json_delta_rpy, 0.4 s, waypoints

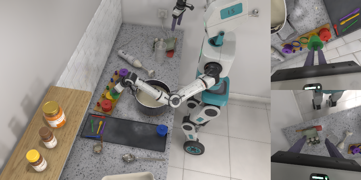R 373 -215 1194, 7 -2 -100, 32 95 0, 85. L 649 447 1082, 53 -19 -83, 34 94 0, 15. Base. Camera 211 1375 2320, 19 -60 -77, -96 -29 -1

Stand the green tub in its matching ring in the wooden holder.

{"right": {"position": {"x": -0.1, "y": -0.1, "z": 0.0}, "rotation": {"roll": 0.1, "pitch": 0.0, "yaw": 0.0}}, "left": {"position": {"x": 38.9, "y": -79.1, "z": -9.4}, "rotation": {"roll": 0.3, "pitch": -0.3, "yaw": -17.0}, "grip": 0.00}, "base": {"forward": 0.0, "left": 0.1, "turn_left": 0.0}}
